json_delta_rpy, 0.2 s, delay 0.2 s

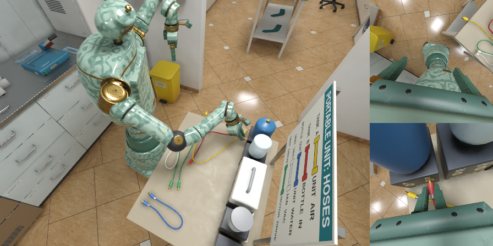R 651 -234 60, 50 -23 -83, -43 -90 -1, 15. L 290 138 337, 0 0 -100, 0 -100 0, 110. Base. Camera 380 -740 898, -4 58 -81, 100 1 -4

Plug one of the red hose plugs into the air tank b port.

{"right": {"position": {"x": 5.8, "y": -2.3, "z": 0.2}, "grip": 0.00}}
